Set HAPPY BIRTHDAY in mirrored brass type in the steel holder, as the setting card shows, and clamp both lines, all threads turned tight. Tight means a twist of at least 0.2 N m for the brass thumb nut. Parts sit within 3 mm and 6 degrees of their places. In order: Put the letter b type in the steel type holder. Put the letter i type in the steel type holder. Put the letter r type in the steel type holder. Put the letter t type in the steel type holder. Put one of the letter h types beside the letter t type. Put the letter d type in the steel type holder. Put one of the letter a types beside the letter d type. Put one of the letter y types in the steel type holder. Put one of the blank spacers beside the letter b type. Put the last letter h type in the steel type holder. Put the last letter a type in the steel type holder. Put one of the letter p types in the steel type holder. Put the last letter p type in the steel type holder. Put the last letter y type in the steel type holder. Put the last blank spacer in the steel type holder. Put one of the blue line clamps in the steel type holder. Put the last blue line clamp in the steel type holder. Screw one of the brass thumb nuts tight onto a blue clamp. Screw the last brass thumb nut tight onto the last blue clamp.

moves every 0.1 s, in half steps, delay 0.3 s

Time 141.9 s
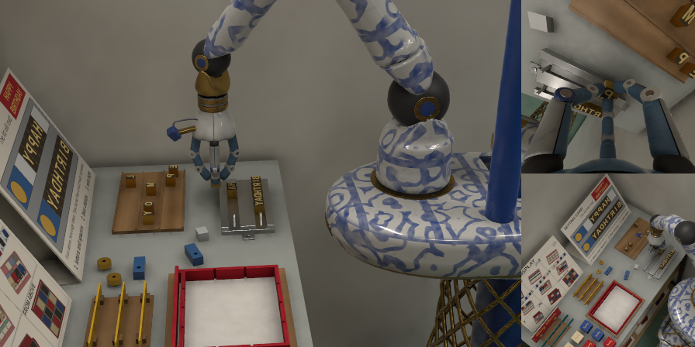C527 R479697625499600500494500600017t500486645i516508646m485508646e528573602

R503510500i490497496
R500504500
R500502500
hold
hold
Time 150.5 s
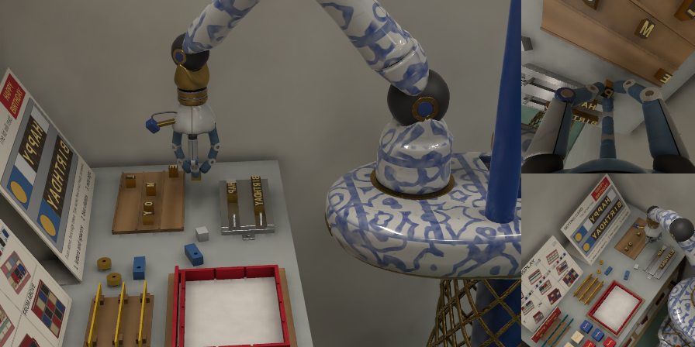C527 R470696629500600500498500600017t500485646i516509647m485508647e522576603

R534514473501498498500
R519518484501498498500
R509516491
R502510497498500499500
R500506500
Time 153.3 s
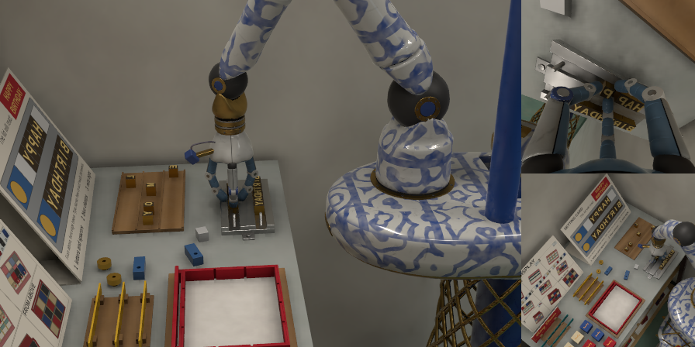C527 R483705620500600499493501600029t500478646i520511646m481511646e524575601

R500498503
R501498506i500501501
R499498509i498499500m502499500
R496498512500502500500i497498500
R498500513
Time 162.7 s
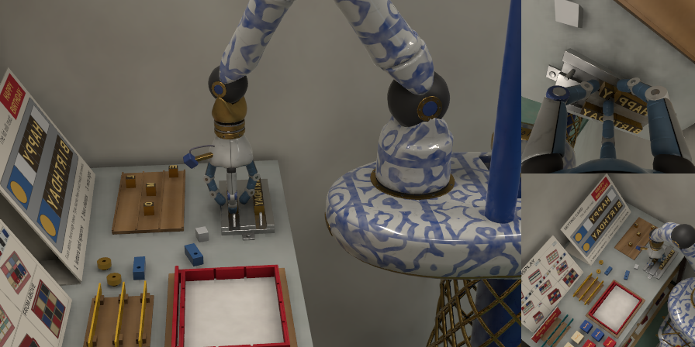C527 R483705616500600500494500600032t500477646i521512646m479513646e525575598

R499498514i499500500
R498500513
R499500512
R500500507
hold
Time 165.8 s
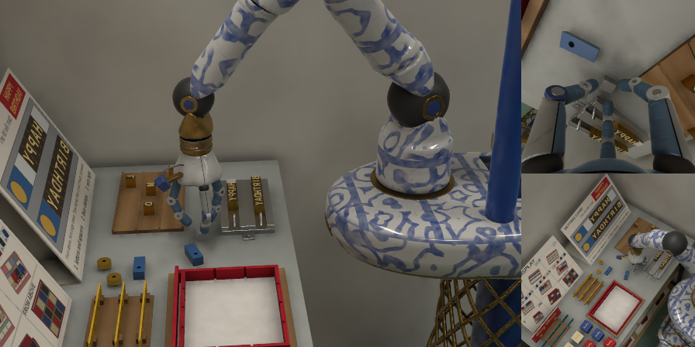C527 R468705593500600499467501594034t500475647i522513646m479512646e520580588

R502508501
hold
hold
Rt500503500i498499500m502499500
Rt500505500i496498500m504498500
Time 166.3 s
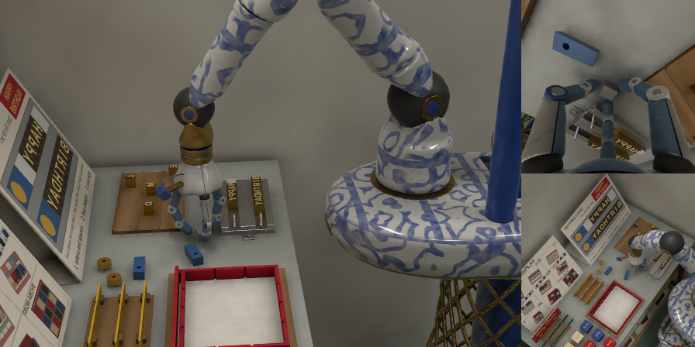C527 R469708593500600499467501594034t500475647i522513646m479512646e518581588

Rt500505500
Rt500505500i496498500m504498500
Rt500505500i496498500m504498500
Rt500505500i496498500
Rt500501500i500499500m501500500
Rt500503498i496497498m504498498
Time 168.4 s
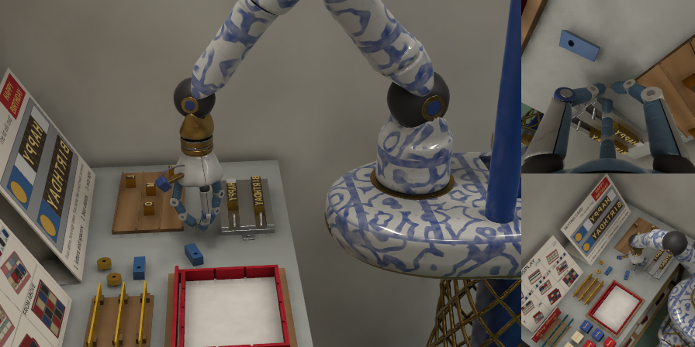C527 R469701594500600499467501594016t500487645i515508645m484508645e524576589

R545498554501526498500
R543506550498524499500t500502499m512498495
R536510543498520499500
R523514529501514498500m512499495
R513518517
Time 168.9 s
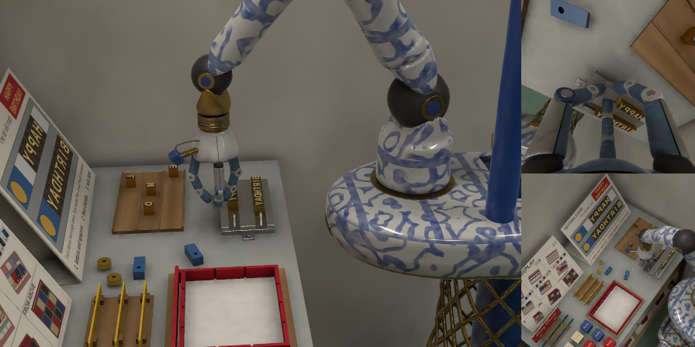C527 R478696605500600499485501599016t500487645i515508645m485508646e531571595

R507516507
R503510502i489498495
R500504500
R498502499t500501499i488498495
hold
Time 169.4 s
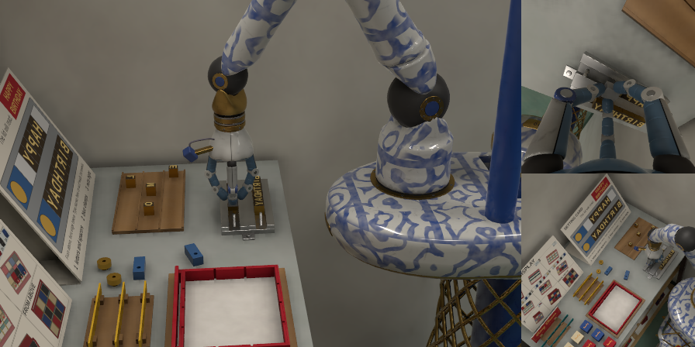C527 R484701611500600499494501600016t500487645i516508645m485508646e530572596

R500500500t500501500
hold
Rm513498495
R500500500i487499495
R500506500500496500500
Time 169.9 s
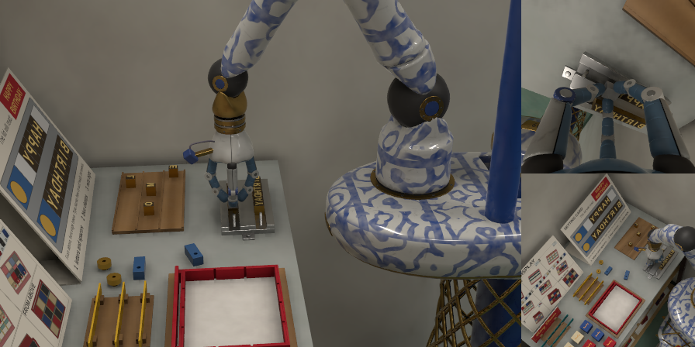C527 R483701611500600499494501600017t500486645i516509645m485508646e529572596

R500514500500492500500
R498514499500494500500i488498495m513499494
R500512500
R500510500
R500510500t500500499i491498496m509498496
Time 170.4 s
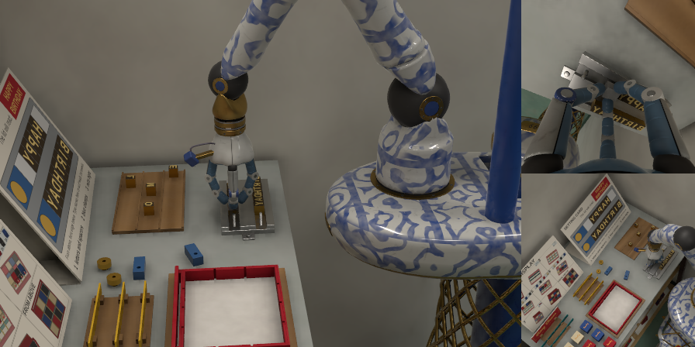C527 R483703611501600499490501600017t500487645i515509646m485508646e527573596

Rt500500499i497500499m503500499
R499502502t500499500i501500500m500501500
Ri501501500m499501500
Rt500498501i502501500m499501500
Rt500497501m499501500
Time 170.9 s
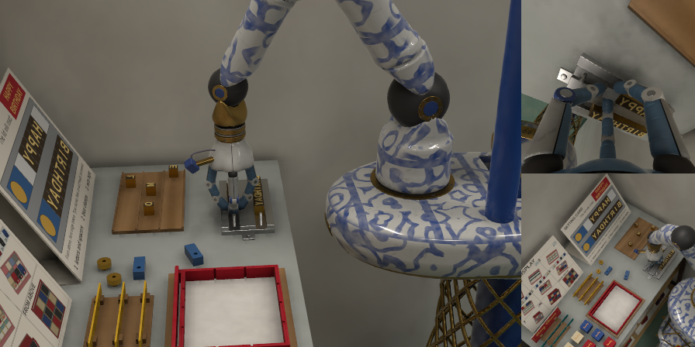C527 R483705611500600499490501599018t500486645i516510646m483509646e526574596

Rt500496500i503502500m498502500
Ri501501500m498502500
hold
Rt500497500
Rt500496501
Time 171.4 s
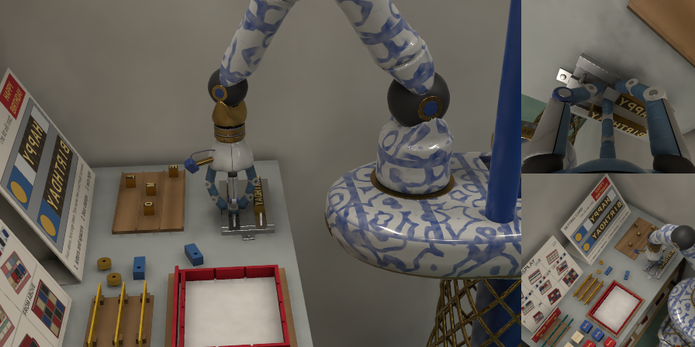C527 R483705611500600499490501599025t500482645i519511646m481511646e526575596

R502498501t500496501i501500500
R502498504500502500500i501500501
R500498507500504500500
R499498512500506500500m500501501
R498498513500506500500
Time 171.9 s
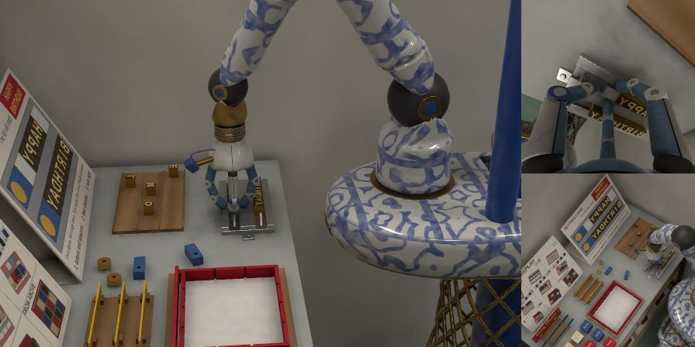C527 R483705612500600499490501600029t500478646i520511646m480511646e526574597

R499500512500504500500
R500500507
hold
hold
hold
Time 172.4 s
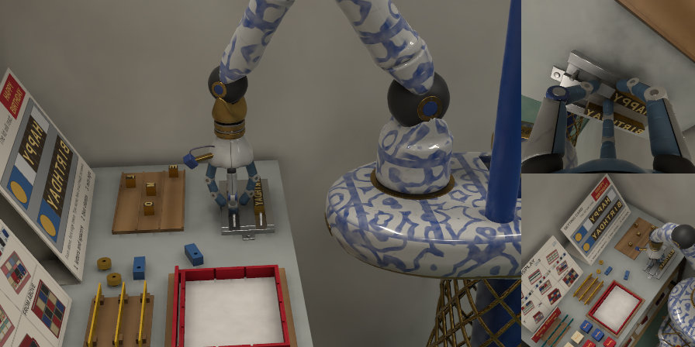C527 R483705614500600499494501600031t500476646i520511647m480512647e525574598

R501500496
R501500491
R501500491
R500500493
R501494496
R500488497
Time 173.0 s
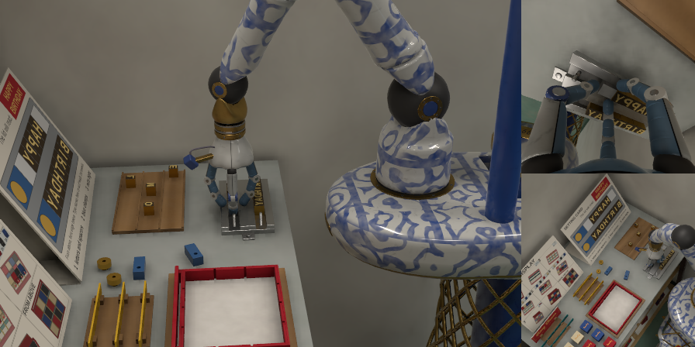C527 R483705613500600499494501600031t500477646i520511647m480512647e526574597

R498476496
R495468489t500498501i502501500m498501500
R488472469500494500500
R478482445500486500500t500498500
R469494423500480500500
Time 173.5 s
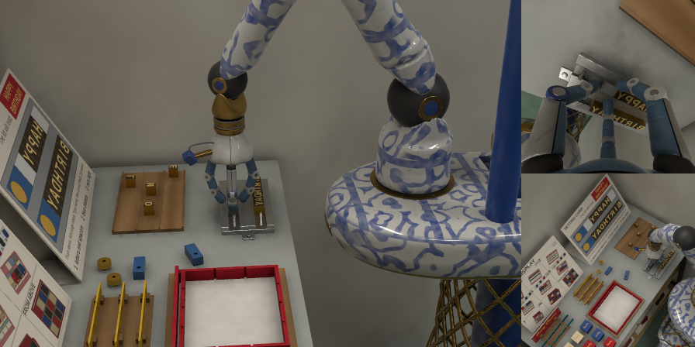C527 R483700611500600499494501600031t500477646i520512647m480512647e530572596

R461500410500476500500
R459502406500476500500
R462502409500478500500
R468502421499480502500
R473504434499484502500
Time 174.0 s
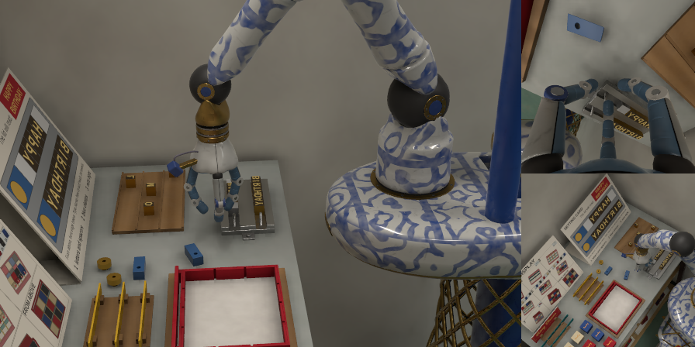C527 R474698590501600500476500597035t500475646i522512647m478513647e528575587

R481508452499488502500
R486512468498492499500
R493512483
R498510496499498502500
hold
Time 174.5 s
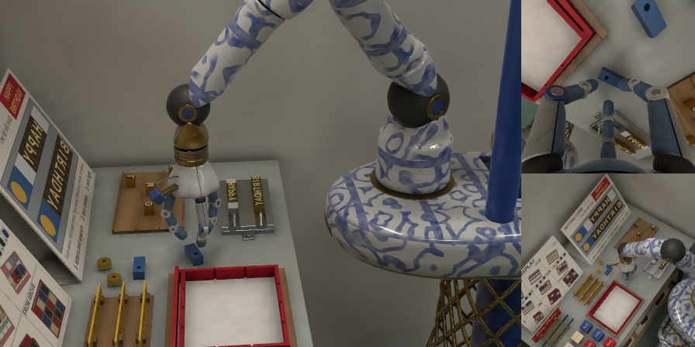C527 R467700573501600500462500593035t500475646i522512647m478513647e524580580

R502502501
hold
hold
hold
R500508500
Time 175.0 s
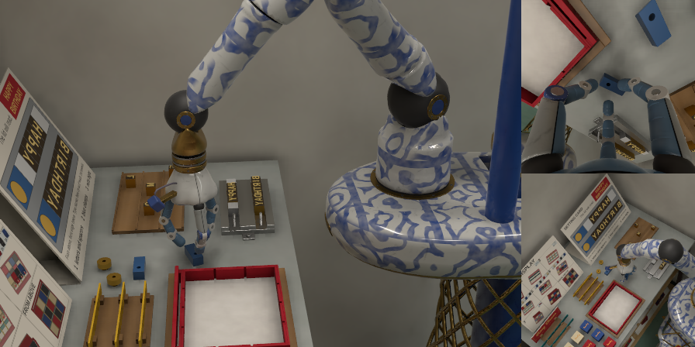C527 R467702573500600499462501592035t500475646i522512647m478513647e523580580

R498518499
R498522499
R500518500
R500516500
R500514500
hold
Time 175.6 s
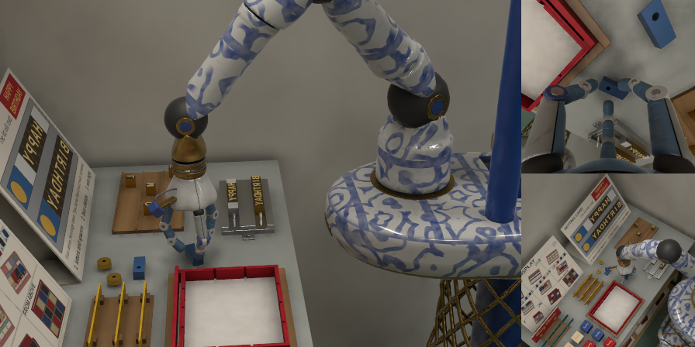C527 R467706573500600500462501592035t500475646i522512647m478513647e521582579

R502500501500502500500
Rt500502500i497498500m503498500
R500500500t500505500i495497500m505497500
Rm505497500
Rt500505500i495497500m505497500
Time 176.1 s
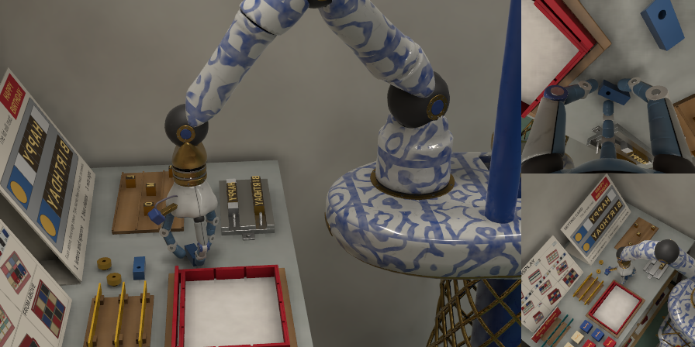C527 R467708573500600500462501593034t500475646i522512647m479513647e520583578

Rt500505500i495497499m505497499
Rt500505500i497499499m501499499
Rt500502499i495498498m505497498
Rt500505497i491495495m509495495
Rt500507496i488493494m513492493
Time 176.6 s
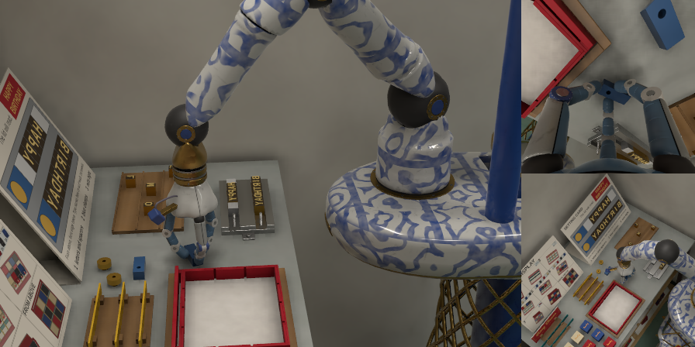C527 R467708573500600500462501593023t500481647i517509647m483510647e520583578

Rm513494494
Ri489495495m512494495
Rm512495495
hold
R500496500
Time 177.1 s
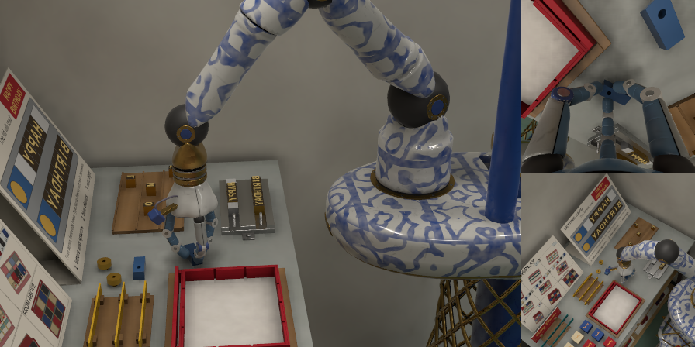C527 R467708573500600500462501593019t500482646i516508646m484509646e520583578

R500482500
R502466501
R503450502
R506440505
R520448517500506500500
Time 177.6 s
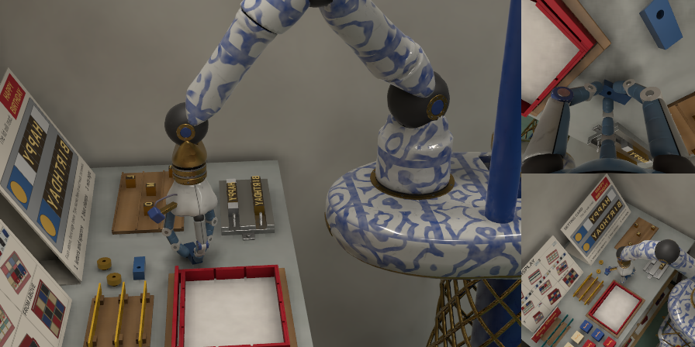C527 R467705573500600499462501593019t500482646i516508646m484509647e522581579

R537464534500512500500
R554482551500518500500i488496495
R568496563501522498500
R573502567501524498500
R571504566501524498500
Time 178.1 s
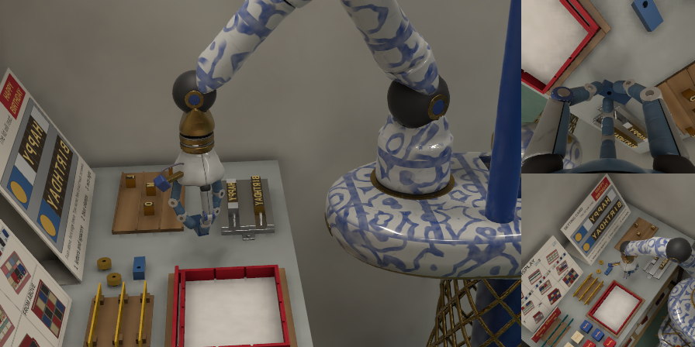C527 R473693578499600499468501595019t500482646i516508646m484509647e533572585

R566504559500522497500
R554504551500518497500
R539508538501512498500
R527510524503508500500
R513510512
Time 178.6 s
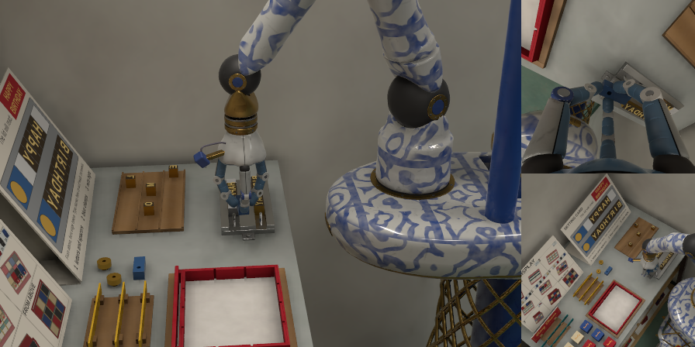C527 R492693596500600499489501599019t500483646i515508646m484509647e544566594

R505510504
R500506500i488496494m513496494
hold
R500500500
hold
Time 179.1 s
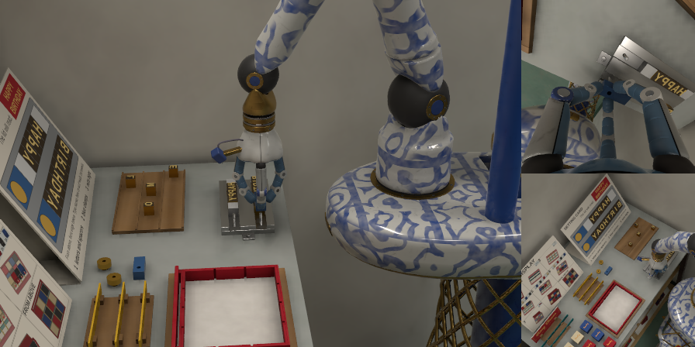C527 R497696600500600500494500600019t500483646i515508646m484509647e544566595

hold
hold
R499504502
R499508502
R499508502
R502506501
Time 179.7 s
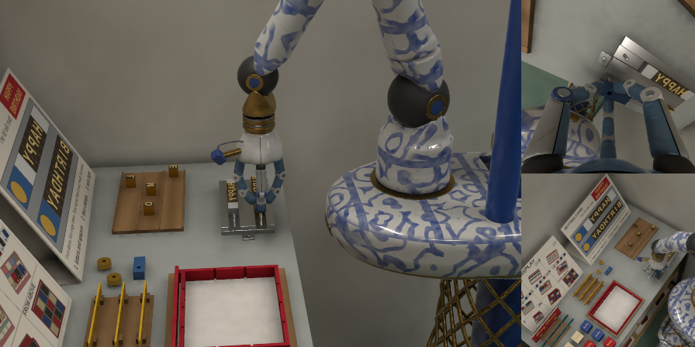C527 R497696601500600500494500600019t500483646i516508646m485509647e543567595

R502508501
R499508502
R499506502
R500506500t500505498i487497495
hold
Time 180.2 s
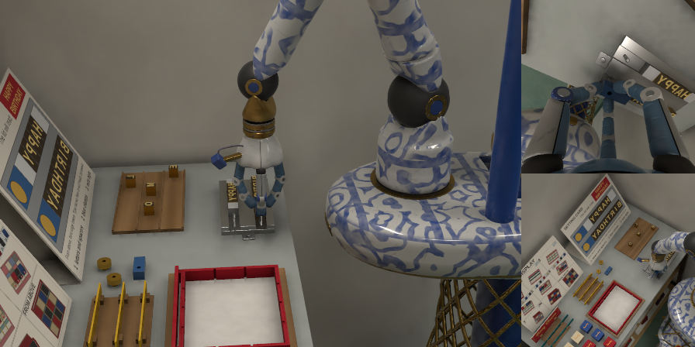C527 R497699601500600500494500600019t500483646i516508646m485509647e541567594

hold
hold
R500508500
R500514500
R500516500
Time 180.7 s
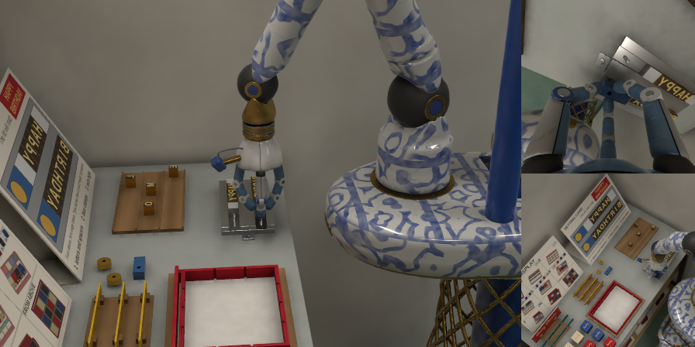C527 R497700601500600500494500600019t500483646i516509647m485509647e540568594

R500514500
R500512500
R500510500
R500508500
R500506500t500504499i490497496m510497496
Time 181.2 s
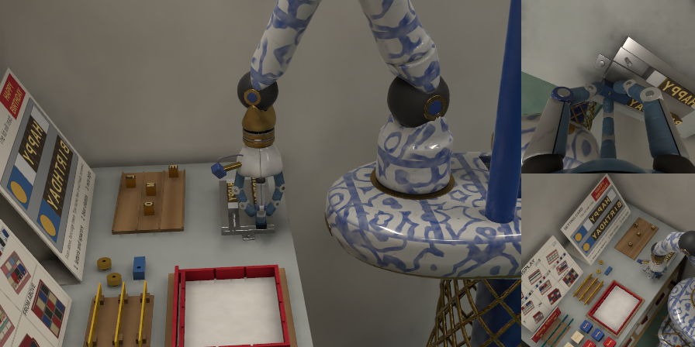C527 R497704601500600500494500600019t500483646i515509647m485509647e536570593

Rt500501500i496499499m503499499
Rt500499500i501500500m499500500
Ri501501500m499501500
Rt500498500i502501500m499501500
Rt500498500i502502500m498502500
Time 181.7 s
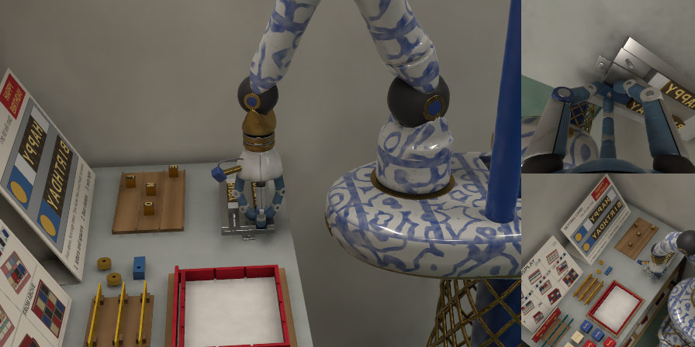C527 R497705601500600500494500600022t500482646i516509647m483510647e534570593

Rt500496500i503503500m497502500
Rt500498500i504503500m497503500
Rm497502500
Rm497502500
hold
Rm499501500
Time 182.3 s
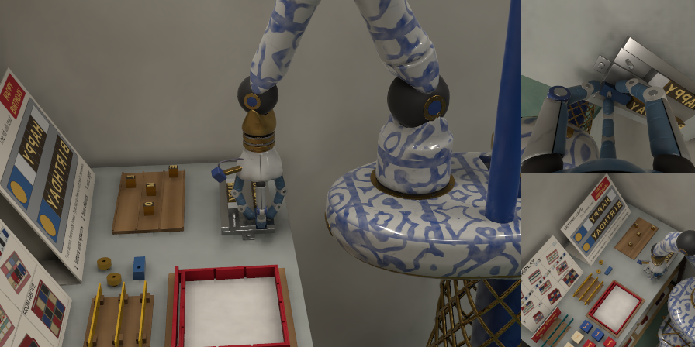C527 R497705601500600500494500600030t500478646i520512646m480512646e534570593

Rm501500500
Rm501499500
hold
R500498500
R500486500i501500501
R497470498t500499500
R487458491
R474458481t500498500i499500499
R453474469
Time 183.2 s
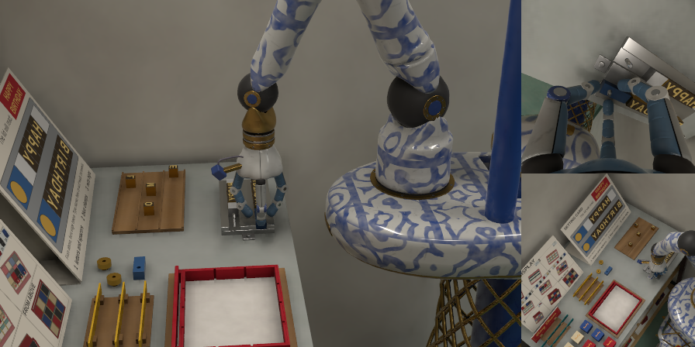C527 R497702601500600500494500600031t500478646i522512647m480512646e538569593

R433492457
R423500447
R419500444
R418500443
R418502443499498502500
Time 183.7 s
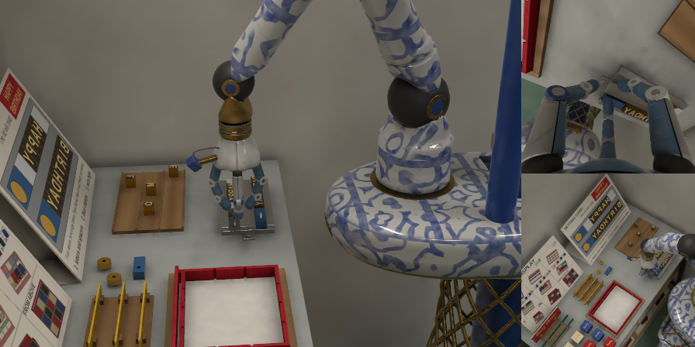C527 R480696589501600500494500600032t500476646i521512646m480512646e535571588

R418502443
R418500443
R419500444
R424502448
R434506455
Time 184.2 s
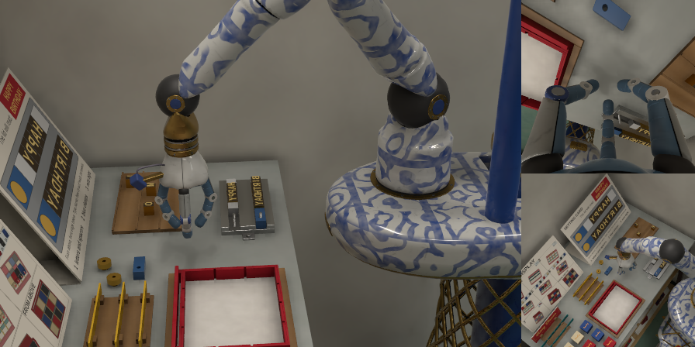C527 R459696575501600500493500600032t500476646i521512646m480512646e522582578

R447510464
R465516477
R479522488
R491518496
R498510499
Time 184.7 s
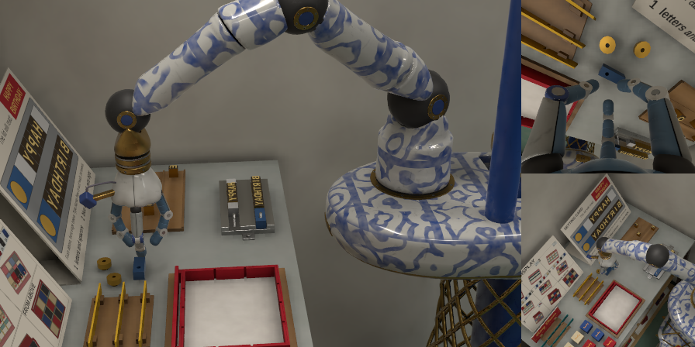C527 R443699563501600500493500600032t500476646i521512646m480512646e512594572

R500506500
hold
hold
hold
R503508500500498500500
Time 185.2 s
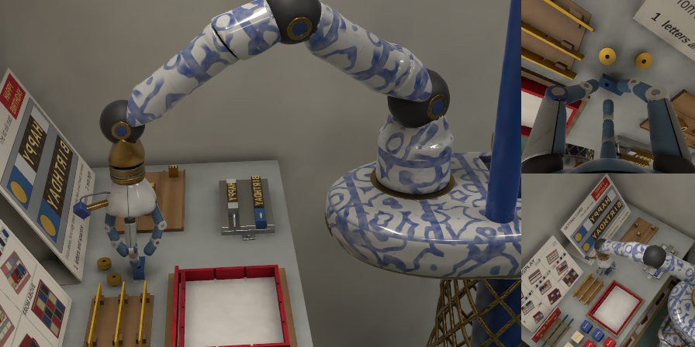C527 R442702562500600499494501600032t500476646i521512646m480512646e510596572

R504518498500496500500
R501522498
R501520498500498500500
R500516500
R500512500
R500506500
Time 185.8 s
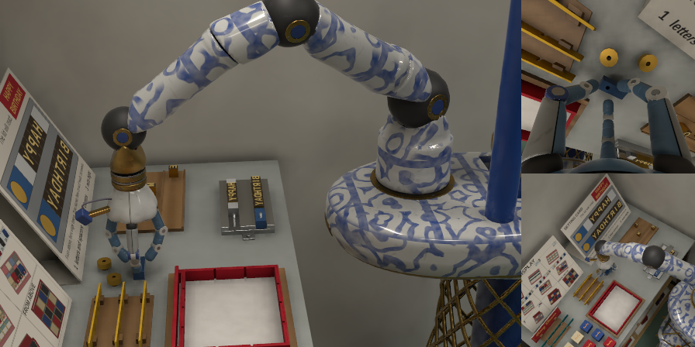C527 R442706562500600499491501600032t500476646i521512646m480512646e509598571

hold
Rt500502500i499499500m502499500
Rt500504500i497498500m504498500
Rt500504500
Rt500504500i497498500m504497500
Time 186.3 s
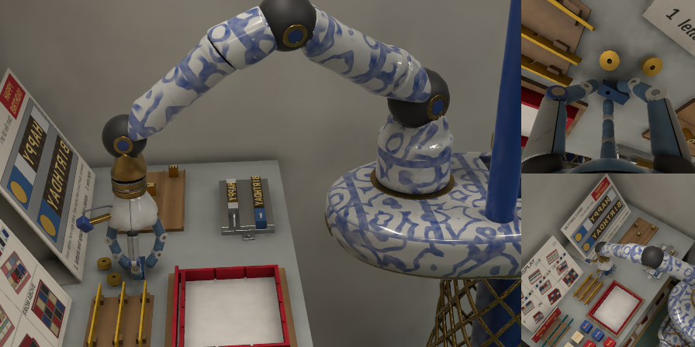C527 R442708562500600499491501600030t500477646i520512646m480512646e508599571

Rt500504500i497498500m504497500
Rt500502500i497498500m501499500
Ri499499499m502499499
Rt500504498i495497497m506497497
Rt500507497i491495496m510494495
Rt500505497i493497497m508496496
hold
Rt500504498
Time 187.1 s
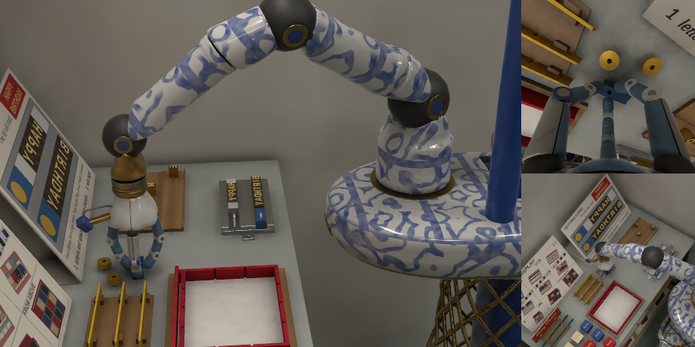C527 R442708562500600499491501600020t500482646i516509646m485508646e508599571

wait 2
R502486501
R502468501
R503452502
R505446504t500503499i496498498m504498498
R513448512t500503499i497498499m503498499
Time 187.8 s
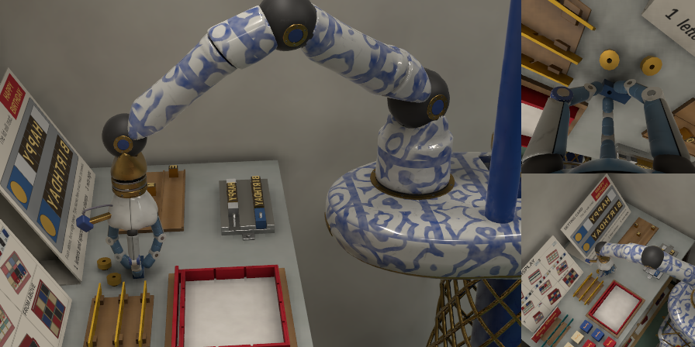C527 R442705562500600499491501600013t500485645i513508644m489507644e510597572

R524456522t500499503i502501504m497501504
R542474538t500499503m497501504
R559492552500502500500t500500502i501500503m499501503
R569500562t500504501i497498501m503499501
R550500543t500505500i495497500m504498500
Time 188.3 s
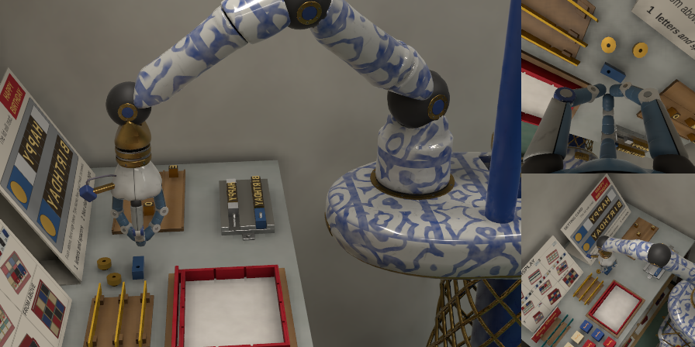C527 R446693566500600499491501600009t500487645i511507645m491505645e517587575

R518500516t500505500i495497500m504497500
Rt500505500i495497500m504497500
Rt500502500i498499499m501499500
Rt500505497i493496496m506496496
R498500499t500505497i494496496m506497496
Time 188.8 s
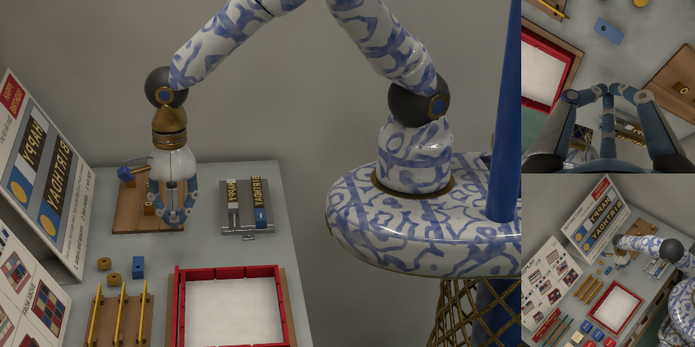C527 R458693576500600499492501600001t500492647i508504648m493504647e523580580

R488504489t500499499i499499498m501499498
R475506480503500500500t500490500i508504500m492505500
R459510468t500485500i513508500m487508500
R450514459500498500500t500486500i513508500m487508500
R449516458
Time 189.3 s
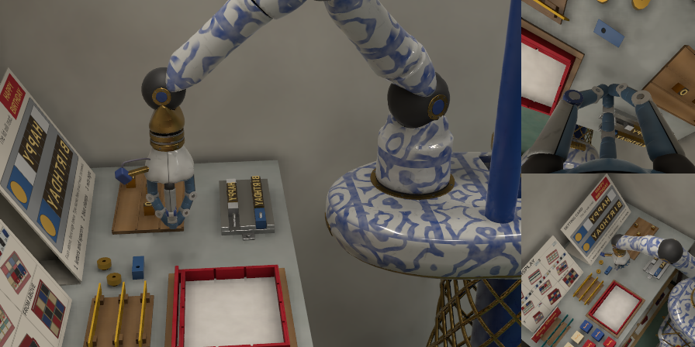C527 R455693574500600500492500600003t500490646i508504646m492504646e521582578

R454520462
R468524472
R482524484
R492518494
R497510498
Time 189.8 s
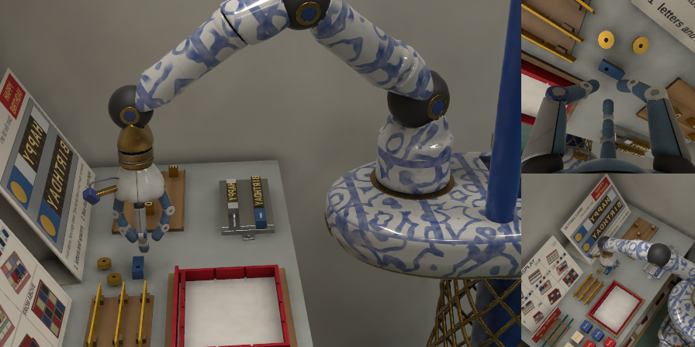C527 R443699564501600500491500600032t500476646i521512646m480512646e512594572

R500504500
R500502500
hold
hold
hold
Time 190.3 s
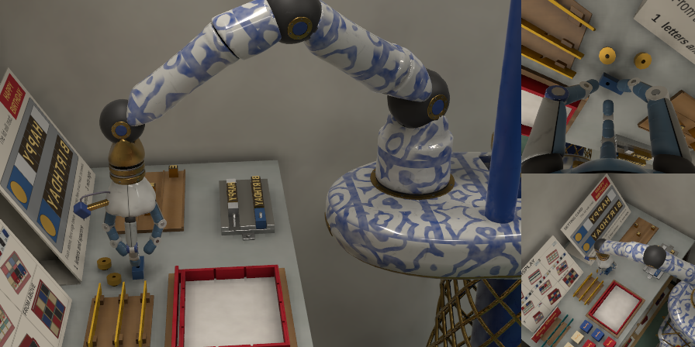C527 R442702563500600500491500600032t500476646i521512646m479512646e510596572

R500510500
R500520500
R500522500500502500500
R501518498
R501516498
R500514500
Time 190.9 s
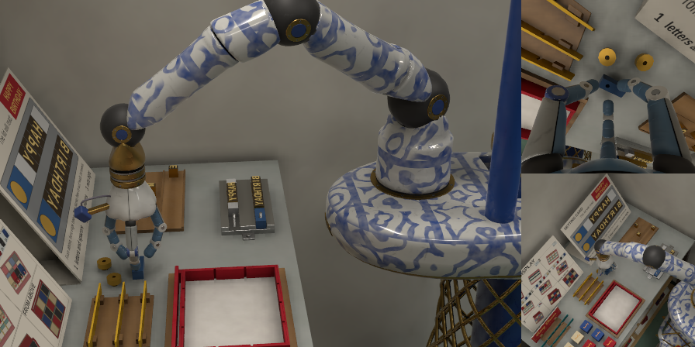C527 R442705563500600500491500600032t500476646i521512646m479512646e509597571

hold
hold
Rt500502500i498499500m501499500
R500500500t500504500i496498500m503498500
Rt500504500
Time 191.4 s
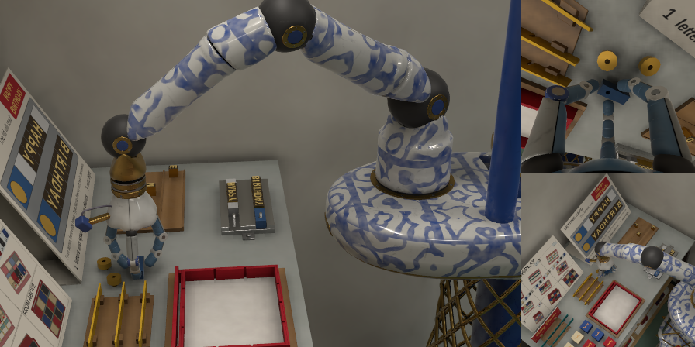C527 R442708562500600500492500600032t500476646i521512646m479512646e508599571

Rt500504500i496498500m503498500
Rt500504500i496498500m503498500
Rt500505500i496498500m503498500
Rt500501500i499499500m501500500
Rt500503498i495497497m505497497
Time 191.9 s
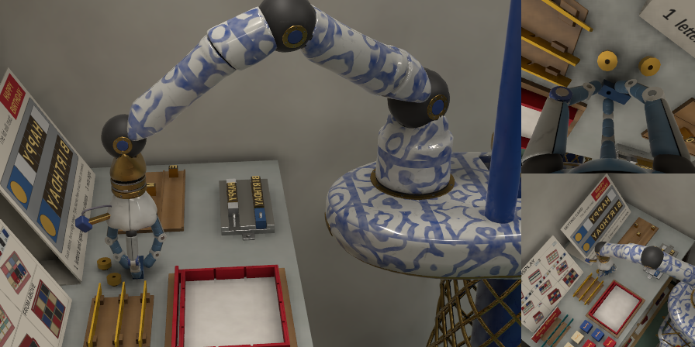C527 R442708562500600500492500600023t500481647i517510647m482510646e508599571

Rt500506497i491495495m509495495
Rt500508496i489494494m511494494
Ri490495495m510495495
hold
Rt500506497
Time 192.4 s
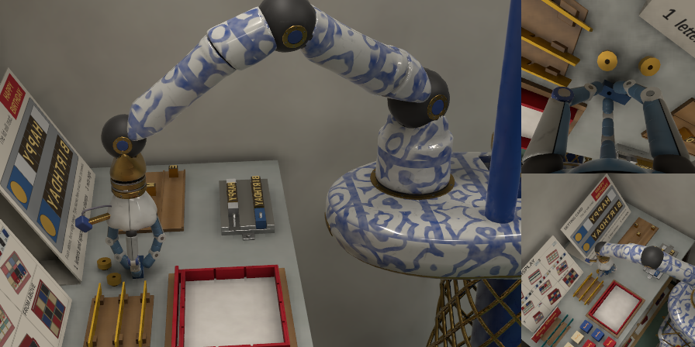C527 R442708562500600500492500600019t500483646i515509646m484509645e508599571

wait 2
R502484501
R502468501
R502454501i490496495
R503446502i492497496
R515448513m508498497
